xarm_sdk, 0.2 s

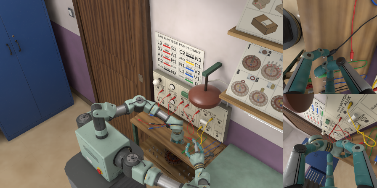R 482 -269 215, 61 78 14, 9 11 -99, 40, tips 0 -27 146, 24 14 146, -25 14 146. L 546 -91 41, 23 14 -96, 83 49 27, 19, tips 0 -28 102, 11 -4 144, -12 -5 146. Base. Camera -456 -954 1551, 49 60 -63, 73 -68 -7
right.set_servo_cartesian([481.5, -268.7, 214.7, -82.1, -0.1, -37.9])
right.set_gripper_position(238)
right.move_thumb(0.0, -27.5, 145.9)
right.move_index(24.3, 13.6, 146.3)
right.move_middle(-24.6, 14.0, 146.3)
left.set_servo_cartesian([546.4, -90.6, 40.5, 164.4, -0.2, 120.6])
left.set_gripper_position(115)
left.move_thumb(0.0, -28.3, 102.3)
left.move_index(10.5, -4.1, 144.2)
left.move_middle(-12.0, -5.4, 146.2)
base.move(0.0, 0.0, 0.0)

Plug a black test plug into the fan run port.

right.set_servo_cartesian([481.4, -268.6, 214.8, -82.1, -0.1, -37.9])
right.set_gripper_position(236)
right.move_thumb(0.0, -26.9, 145.9)
right.move_middle(-24.7, 14.0, 146.3)
left.set_servo_cartesian([544.8, -66.3, 66.1, 164.2, -3.2, 101.6])
left.set_gripper_position(23)
left.move_thumb(0.0, -28.2, 101.5)
left.move_index(1.6, -3.9, 139.8)
left.move_middle(-3.7, -5.1, 143.0)
base.move(0.1, 0.0, 0.0)
